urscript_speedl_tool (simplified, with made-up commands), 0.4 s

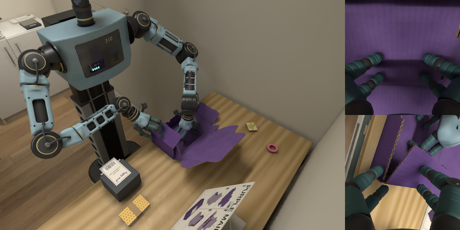R -77 776 666, 64 77 -3, 73 -63 -26, 57, tips 18 -38 130, 19 35 131, -19 33 130, -19 -33 129. L 72 858 717, 0 100 0, 69 0 72, 59, tips 19 38 120, 19 -38 120, -19 -39 120, -19 38 120. Base. Camera 865, 0 70 71, 100 0 0

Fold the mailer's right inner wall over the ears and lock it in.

right: speedl(in_tool([-0.006, -0.002, -0.004, 0.00, 0.04, -0.04]), a=5)
right: rq_move(115)
right: set_thumb([0.000, -0.007, -0.001])
right: set_index([0.000, 0.011, 0.000])
right: set_middle([0.000, 0.012, -0.001])
right: set_ring([0.000, -0.007, -0.002])
left: speedl(in_tool([0.000, 0.000, 0.000, 0.00, 0.00, 0.00]), a=5)
left: rq_move(112)
left: set_thumb([0.000, 0.000, 0.000])
left: set_index([0.000, 0.000, 0.000])
left: set_middle([0.000, 0.002, -0.002])
left: set_ring([0.000, 0.000, 0.000])
set_base([0.000, 0.000, 0.000])
